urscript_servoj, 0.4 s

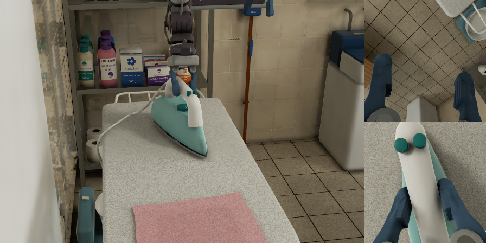R joints 122 5 8 79 9 -16 160, 559 -224 1010, 44 -1 -90, 20 -97 12, 28. L joints 144 3 55 92 48 -54 127, 369 22 1177, -2 -9 -100, -85 -53 6, 72. Torso joints 566. Base. Camera 1763 -407 1483, -90 13 -42, 15 99 0
servoj([2.1228, 0.0823, 0.1371, 1.3819, 0.1645, -0.2783, 2.7908]) # right
rq_move(157) # right
servoj([2.5183, 0.0447, 0.9547, 1.6006, 0.8341, -0.9472, 2.2153]) # left
rq_move(0) # left
set_torso([0.566])
set_base([0.000, 0.000, 0.0000])

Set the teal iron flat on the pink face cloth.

servoj([2.2245, 0.1246, 0.1669, 1.3271, 0.2201, -0.4233, 2.7240]) # right
rq_move(254) # right
servoj([2.5162, 0.0423, 0.9531, 1.5967, 0.8331, -0.9463, 2.2142]) # left
set_torso([0.567])
set_base([0.000, 0.000, 0.0001])
